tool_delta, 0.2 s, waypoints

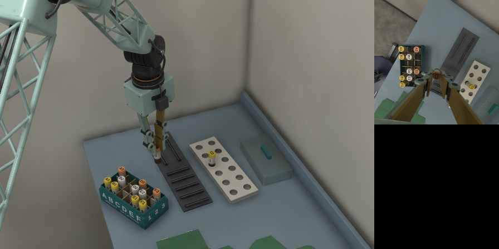R -124 987 1120, 2 100 2, 72 -2 69, 22. Base. Camera 1165, -2 63 78, 100 3 0

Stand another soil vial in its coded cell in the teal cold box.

R512422502503501492497 B500500500
